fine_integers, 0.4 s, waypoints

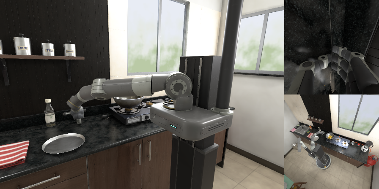R 353 -828 860, -19 -68 -71, -10 -70 70, 0, tips 0 -10 175, 30 8 178, 0 9 177, -30 9 177. Base. Camera 585 495 1346, -54 -82 -21, -83 55 1
35295,-82842,85982,23533,-2158,-1821,0,0,-1040,17478,3034,824,17764,0,856,17726,-3034,897,17715,0,0,0

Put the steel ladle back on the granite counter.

35219,-82989,86357,23538,-2142,-1857,0,0,-540,17228,3034,374,17614,0,406,17576,-3034,497,17565,21,-9,-4
